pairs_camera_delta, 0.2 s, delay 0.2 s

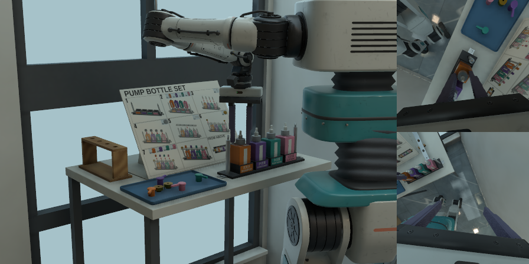R 575 -281 1541, 0 98 21, 99 -3 12, 128. L 133 22 1603, 1 98 21, -96 -5 26, 38. Base. Camera 465, 0 -98 -21

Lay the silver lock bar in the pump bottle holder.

R: position x=+0 y=+0 z=+0 | L: position x=+0 y=-10 z=-2 rotation rx=+0.0 ry=+0.4 rz=+0.1 grip=+1
